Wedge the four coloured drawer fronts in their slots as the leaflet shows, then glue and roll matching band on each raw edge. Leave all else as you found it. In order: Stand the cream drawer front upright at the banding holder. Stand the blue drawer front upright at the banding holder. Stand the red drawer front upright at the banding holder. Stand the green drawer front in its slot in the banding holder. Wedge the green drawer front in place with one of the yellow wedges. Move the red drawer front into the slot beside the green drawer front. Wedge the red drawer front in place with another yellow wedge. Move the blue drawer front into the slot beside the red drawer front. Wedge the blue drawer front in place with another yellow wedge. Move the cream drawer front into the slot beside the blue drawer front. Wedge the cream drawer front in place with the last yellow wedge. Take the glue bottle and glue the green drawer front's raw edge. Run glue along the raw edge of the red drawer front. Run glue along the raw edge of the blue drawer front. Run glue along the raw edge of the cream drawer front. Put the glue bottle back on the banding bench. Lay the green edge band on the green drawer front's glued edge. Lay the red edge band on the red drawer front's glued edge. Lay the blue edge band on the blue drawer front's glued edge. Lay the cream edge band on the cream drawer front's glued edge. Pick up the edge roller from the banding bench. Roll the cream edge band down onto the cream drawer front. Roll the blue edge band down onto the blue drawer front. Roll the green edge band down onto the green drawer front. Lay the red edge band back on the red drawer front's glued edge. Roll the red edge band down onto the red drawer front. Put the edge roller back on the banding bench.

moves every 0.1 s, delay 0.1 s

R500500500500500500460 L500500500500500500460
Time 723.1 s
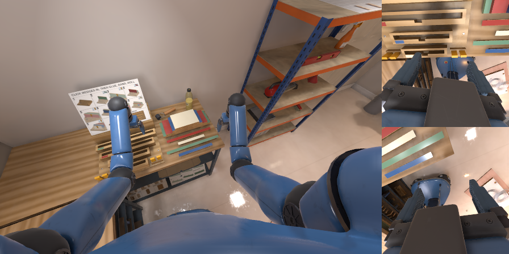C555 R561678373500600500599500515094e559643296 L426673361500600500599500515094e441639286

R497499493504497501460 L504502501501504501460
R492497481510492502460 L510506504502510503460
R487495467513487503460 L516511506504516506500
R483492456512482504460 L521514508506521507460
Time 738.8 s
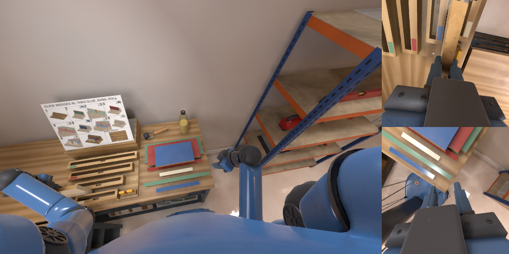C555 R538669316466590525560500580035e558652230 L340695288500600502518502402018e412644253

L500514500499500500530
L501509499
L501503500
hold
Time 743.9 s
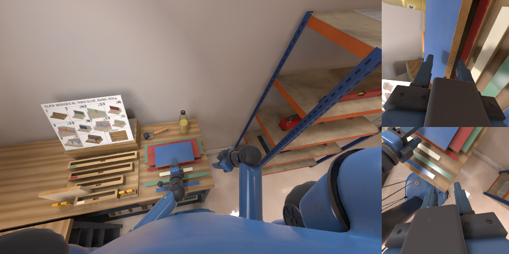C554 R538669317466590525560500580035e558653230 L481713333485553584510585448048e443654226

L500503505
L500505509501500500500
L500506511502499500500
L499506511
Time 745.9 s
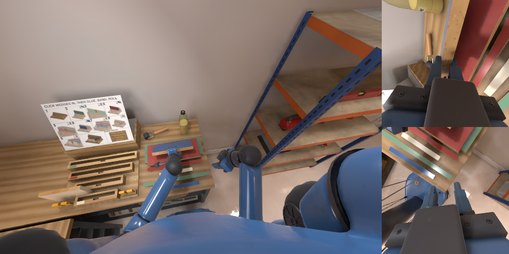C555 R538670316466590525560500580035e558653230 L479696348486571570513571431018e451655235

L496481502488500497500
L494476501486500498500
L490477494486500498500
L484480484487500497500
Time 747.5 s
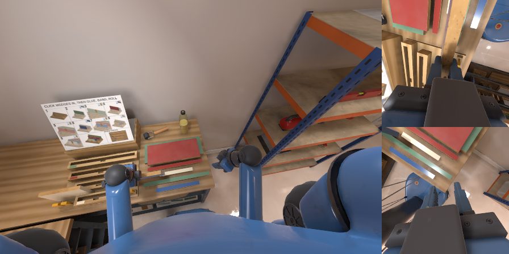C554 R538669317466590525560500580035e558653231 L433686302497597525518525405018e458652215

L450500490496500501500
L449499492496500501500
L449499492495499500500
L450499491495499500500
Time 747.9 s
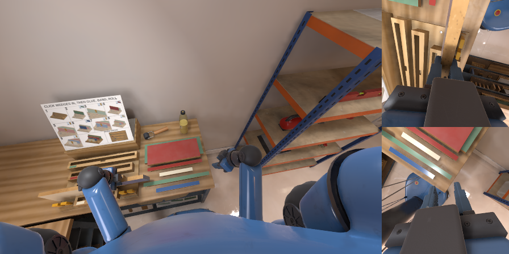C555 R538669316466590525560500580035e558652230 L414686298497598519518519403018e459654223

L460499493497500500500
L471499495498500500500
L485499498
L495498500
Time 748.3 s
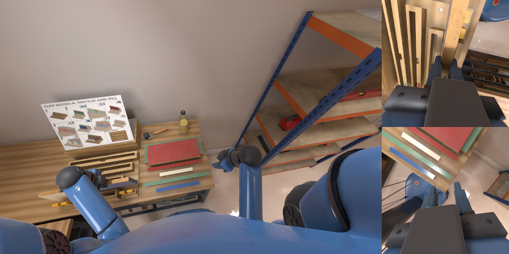C555 R538669316466590525560500580035e558652230 L398686295498599514518514403018e454655233

hold
hold
L500504504497499500500
L499509507494499499500
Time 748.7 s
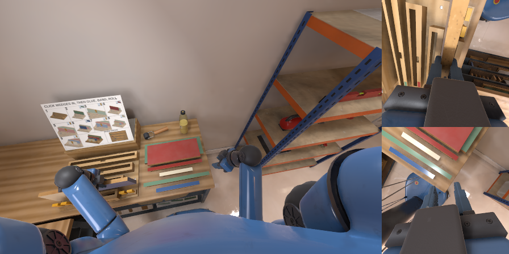C555 R538669316466590525560500580035e558653230 L398687295498599513518513403018e452655234

L498512508494500499500
L498513507494500499500
L499517506495500499500
L500519504496500499500
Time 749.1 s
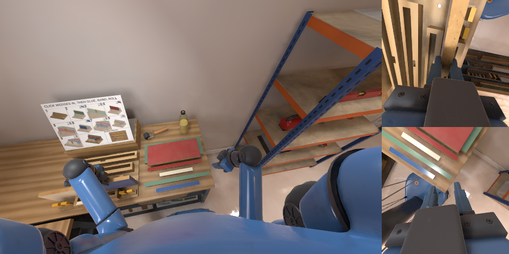C555 R538669316466591525560500580035e558652230 L397693299500600503519503402018e449655238

L501517502
L500514500499500500529
L500508499
L500503500
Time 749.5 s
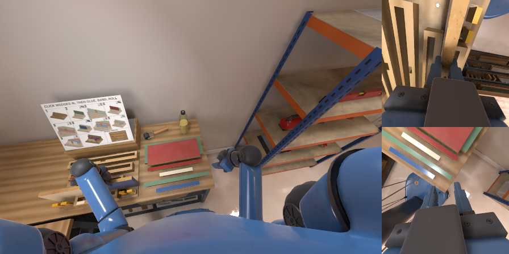C555 R538669317466590525560500580035e558653230 L397701300500600500519500402019e448655239

hold
hold
hold
hold
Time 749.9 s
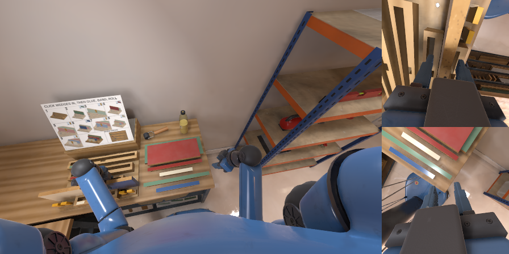C555 R538670316466590525560500580035e558653230 L397702300500600500519500402047e448655239

hold
hold
L501486500
L505473501502500500500
L522475505508500502500
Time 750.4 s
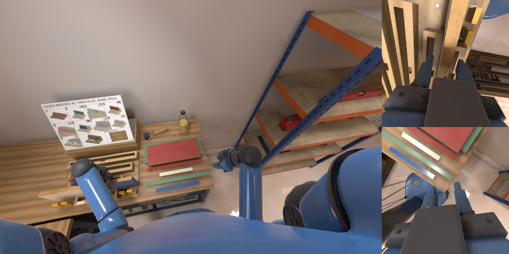C554 R538669317466590525560500580035e558653230 L397699300500600500519500402047e448655240

L540484509513500503500
L549490513516500503500
L551494517517501503500
L550498523516501502500
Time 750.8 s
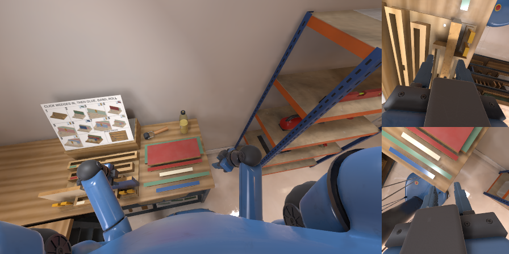C555 R538670317466590525560500580035e558653230 L414691305495598520518521404047e457654224

L547501528515500502500
L544504532514500502500
L544505534514500502500
L544509532515500502500
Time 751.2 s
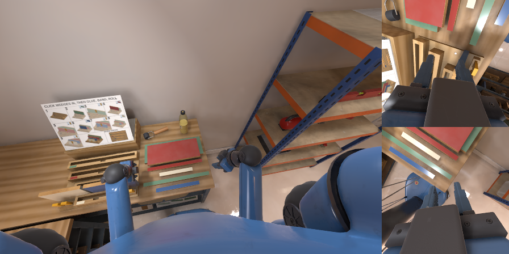C554 R538669317466590525560500580035e558653231 L433691315492592539517539410047e456653217

L544513529516501502500
L544518526516501502500
L543524523516500502500
L541529520517500503500
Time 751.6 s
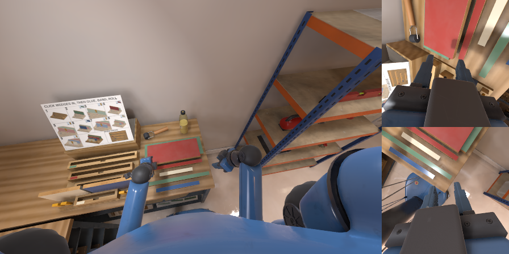C554 R538669317466590525560500580035e558653230 L454698330488579561515562423047e447653216

L539531517517500503500
L539533515517501503500
L538532514517501503500
L532526511514501502500
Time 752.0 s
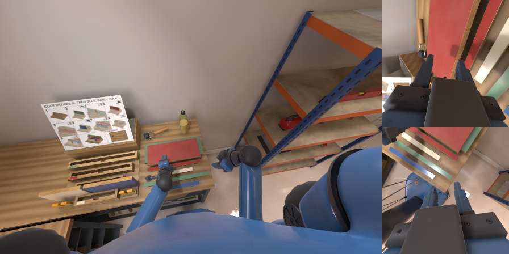C555 R538669317466590525560500580035e558653230 L469710336485563576512578438047e445654221

L523518507509501501500
L512509503504501500500
L504503501
L500500500500500500500
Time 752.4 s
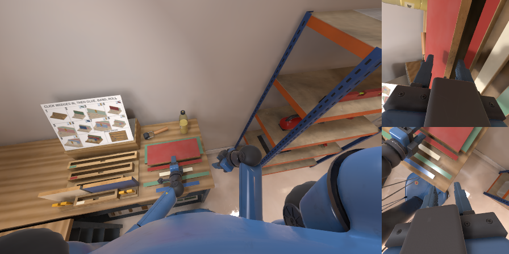C555 R538670316466590525560500580035e557653230 L479718339484550585509587451047e447655230

hold
L500500501
L499503505
L499505509
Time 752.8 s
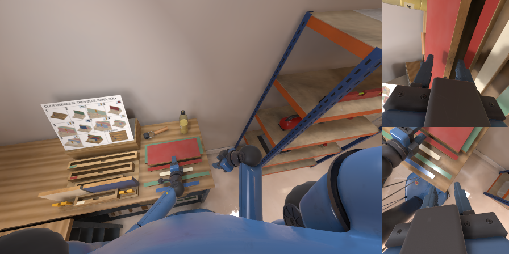C554 R538669317466590525560500580035e558653230 L480718340484550585509587451047e448655230

L499506511
L498506511
L498505511
L498504510501499501500
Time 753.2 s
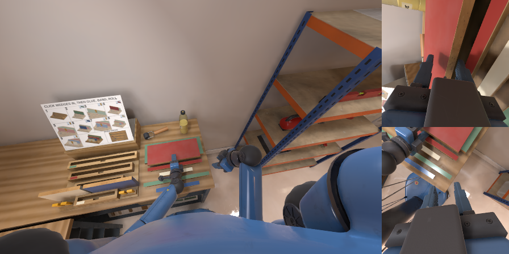C555 R538669316466590525560500580035e558653230 L479721345484550585509587451047e451655235

L499495506504499501500
L500485502507500501492
L500479501507500501500
L500476503505500501460
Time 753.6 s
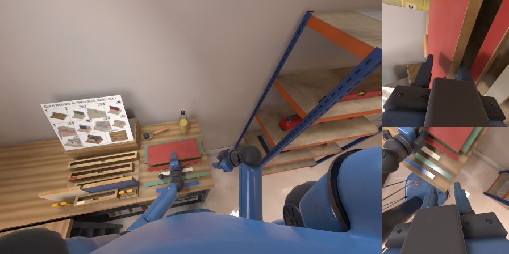C555 R538670316466590525560500580035e558652230 L478718347483544588508590457048e451655234

L499477505503500501460
L499479506500500500460
L499485506495500499471
L499491506491500498500
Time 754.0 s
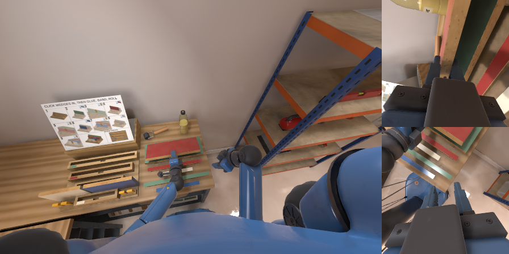C554 R538669317466590525560500580035e558653230 L478709349482541589508591460019e450655233

L499490507489500498500
L498487507486500497500
L497486509484500497500
L498486510485500497500
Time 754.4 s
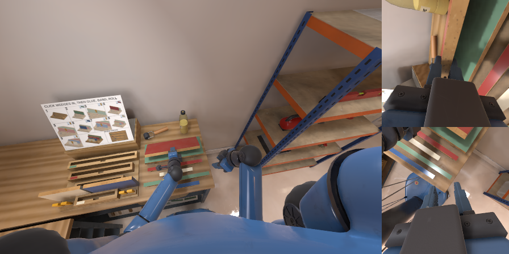C554 R538669317466590525560500580035e558653230 L478705352484558580511581443018e451655235

L498486507487500498500
L497485504489500498500
L495480503489500498500
L493475501487500497500
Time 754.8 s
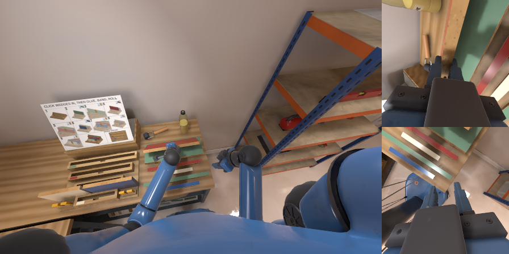C555 R538670316466591525560500580035e558652230 L476699355488576564514565425018e454655243

L487475492486500497500
L479478483487500497500
L471484472490499498500
L465490464494499499500
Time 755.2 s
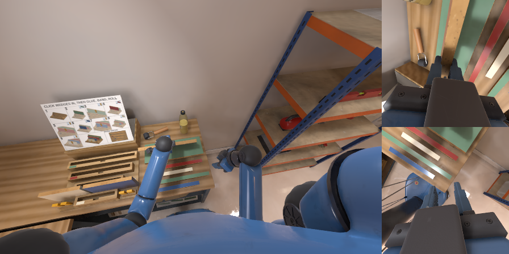C555 R538670316466590525560500580035e557653230 L470690351492589544516545412018e455654249

L463493460495499500500
L463493461495499500500
L461495464495499500500
L458496467496499500500
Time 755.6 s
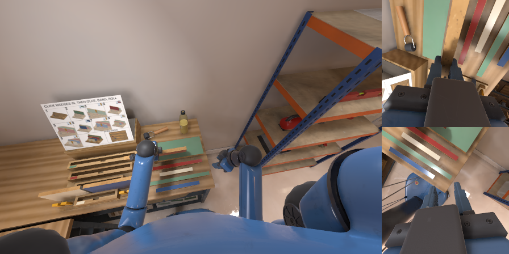C554 R538669317466590525560500580035e558653230 L453687333494594534517534407018e451655236

L455496472496499500500
L452496476495499500500
L450497481496499500500
L448498486497499500500
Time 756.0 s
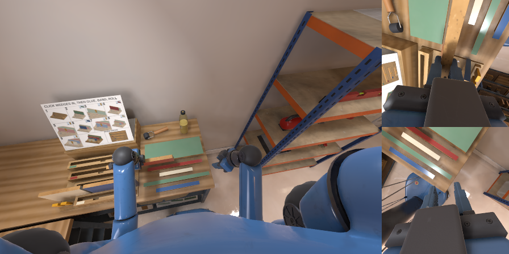C555 R538669316466590525560500580035e558652230 L433686321496597526517526405018e452655232

L447499489497499501500
L447499490497499501500
L448498491497499500500
L447498491496499500500
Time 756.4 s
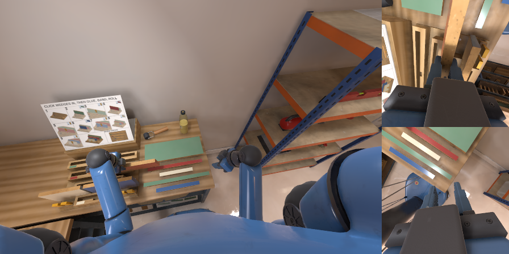C555 R538669316466590525560500580035e558652230 L413686317497598521517522404018e450655237

L446499491496499501500
L448499491497499501500
L458498492498499501500
L470498494498499501500
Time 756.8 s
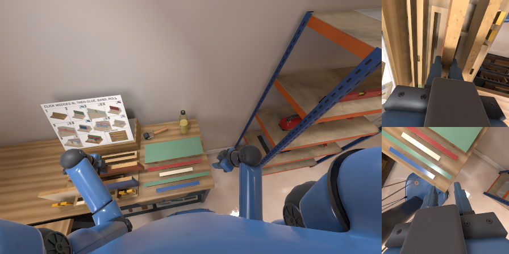C555 R538669316466590525560500580035e558652230 L390686313498599515518516403018e441654246

L485498497
L496497499
hold
hold
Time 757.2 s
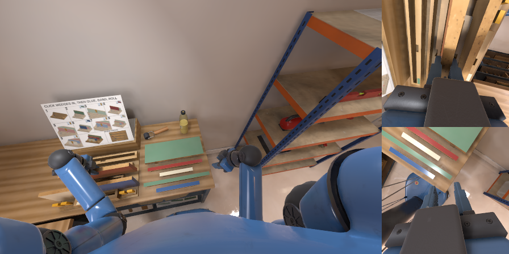C555 R538669316466591525560500580035e558652230 L382686311497599513518514403018e438653249

L499501503498500500500
L498505506495500499500
L499509507494500499500
L499512507494500499500
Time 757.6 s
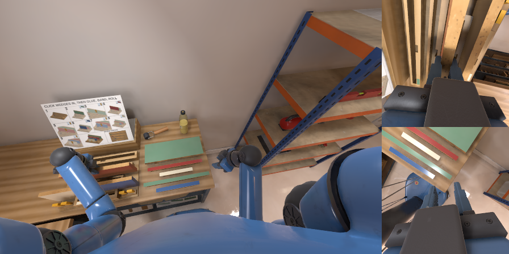C554 R538669317466590525560500580035e558653230 L382689313498600508518508402018e435652253

L500516506495500499500
L500518504496500499500
L501517502
L500514501500500500529
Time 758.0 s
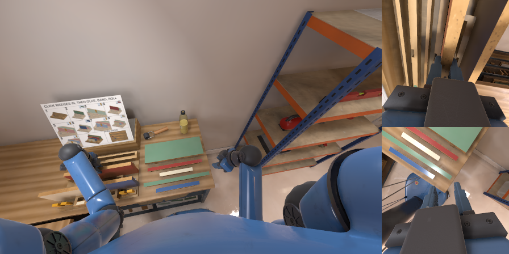C555 R538669316466591525560500580035e558652230 L381696315500600501518501402018e434651255

L500508499
L501502499
hold
hold
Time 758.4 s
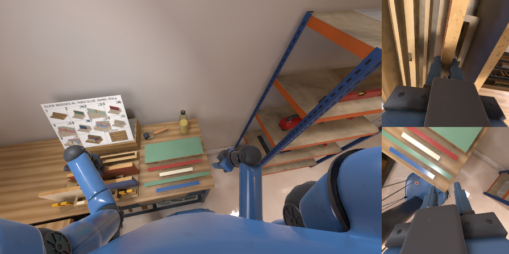C554 R538669317466590525560500580035e558653230 L381700316500600501518501402034e434651255

hold
hold
hold
hold
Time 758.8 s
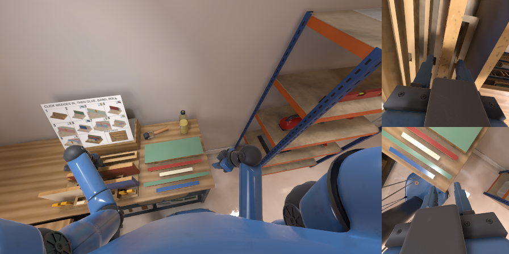C555 R538670316466590525560500580035e558653230 L381700316500600501518501402047e434651255

L501486499
L505473500501500500496
L522476505506500501500
L540486509511500502500
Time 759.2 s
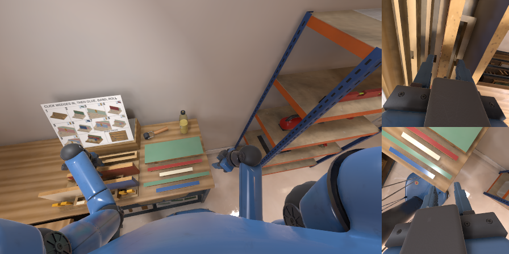C555 R538669316466590525560500580035e558652230 L383693316499600503518503402047e436652254

L550493510513500503500
L553497512514500502500
L553499514514500502500
L552500515513500502500
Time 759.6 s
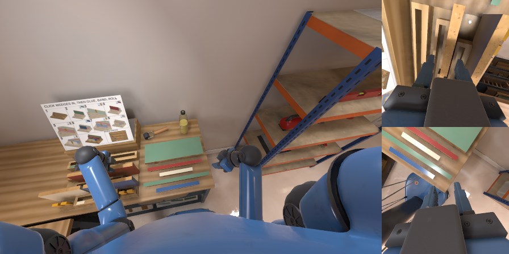C555 R538670317466590525560500580035e558653230 L402690320495598520518521404043e446654244

L551502517511500501500
L551503518511500501500
L550504519511501501500
L550506518511501501500
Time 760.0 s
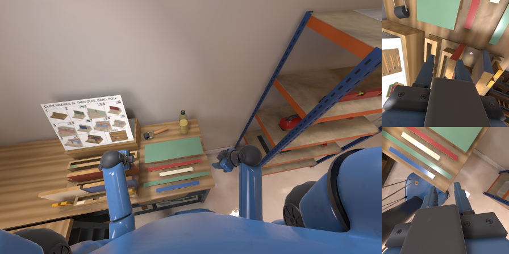C554 R538669317466590525560500580035e558653230 L425691328492593537517538409043e452655231

L550511517512500502500
L549517517513500502500
L545523516514500502500
L542528514515500502500
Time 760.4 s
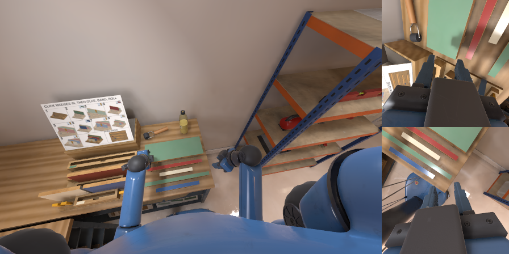C554 R538669317466590525560500580035e558653230 L447696336489584553515554417043e451654225

L539533513515500503500
L537535512515500503500
L538535512515501502500
L537535510515501502500
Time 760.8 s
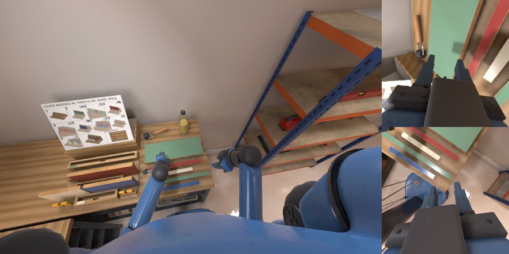C554 R538669317466590525560500580035e558653230 L465709341485570570513572432043e448654226

L530528508512501502500
L522520506508501501500
L511510503504501501500
L503503501
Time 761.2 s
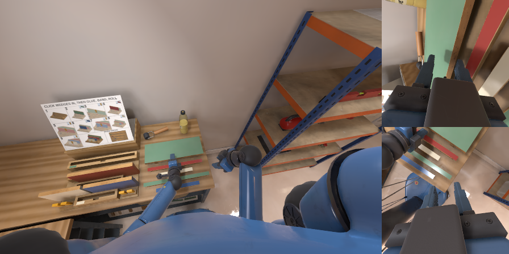C555 R538669316466590525560500580035e558653230 L478721345484555582510583446043e450655234

L500501500500500500500
hold
hold
L500502504
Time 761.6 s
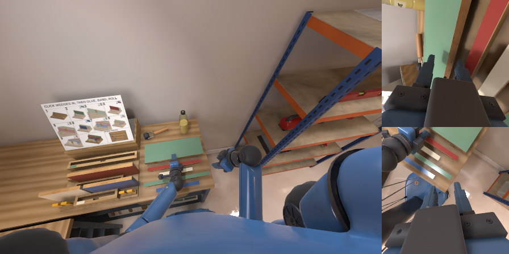C554 R538669317466590525560500580035e558653230 L479722345484554582510584447043e451655235

L500505509
L500506510500500499500
L499506509
L499506510
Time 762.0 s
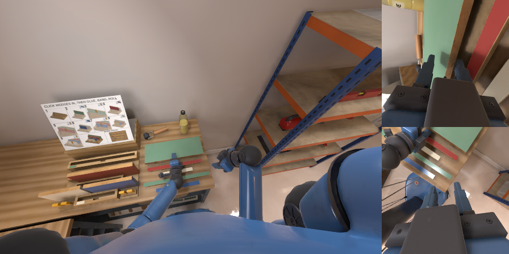C555 R538669316466590525560500580035e558653230 L479724348485554583510584447043e453655238

L499505509501500500500
L500500505505500501500
L500495500509500502490
L500491498513500503500
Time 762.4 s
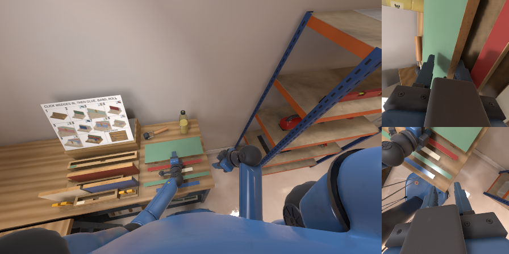C555 R538669316466590525560500580035e558653230 L478726351484550585509587451044e455655241

L500487498517500503482
L501484499517500503500
L501485501513500502489
L500488501
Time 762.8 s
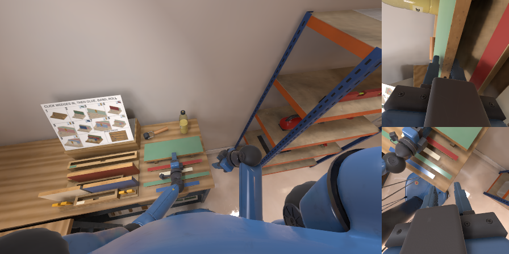C555 R538669317466590525560500580035e558653230 L478721351482531594506595470026e455655242

L500491500498500500500
L499488500490499498500
L499483501485499497500
L499482500484500497500
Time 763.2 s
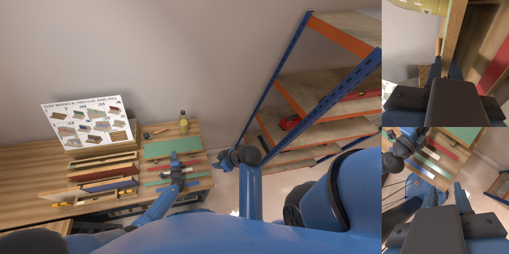C555 R538670316466590525560500580035e558652230 L478716351482532593506595468019e453655238

L500482500483500496500
L500483501482500496500
L501484503483500496500
L500484505483500496500
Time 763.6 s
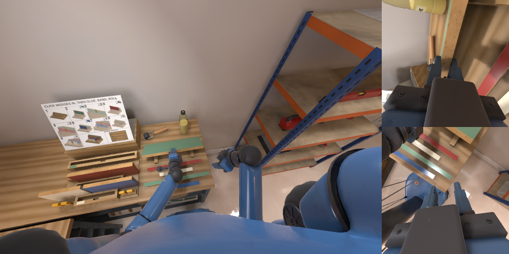C554 R538669317466590525560500580035e558653230 L478708353485559579511581442019e452655237

L500484507482500496500
L499486511482500496500
L498489515483500497500
L497493518483500497500
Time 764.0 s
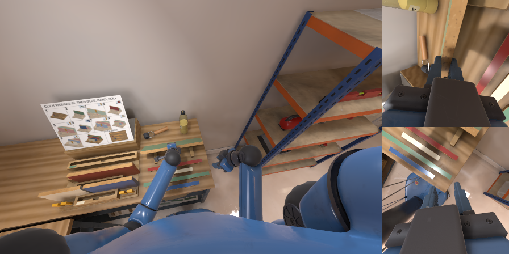C555 R538669316466590525560500580035e558653230 L477702356488577563514564424019e455654245

L497497520483500497500
L496501521482500497500
L496505521482500497500
L497507517485500497500
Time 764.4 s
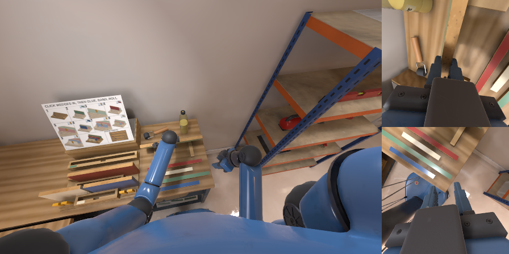C554 R538669317466590526560500580035e558653231 L476699365493591540517541410019e459650265

L497507512489500498490
L498507506
hold
L499506499500500501500
